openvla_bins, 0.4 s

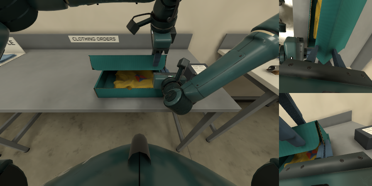R 107 -106 437, -1 -63 78, 100 2 2, 2. L 62 -140 387, 0 41 91, -2 -91 41, 45. Base. Head 0 45. Camera 362, 0 -71 -71

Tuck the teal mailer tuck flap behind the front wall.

128 128 128 128 128 128 0 128 127 129 133 127 129 93 128 128 128 128 128
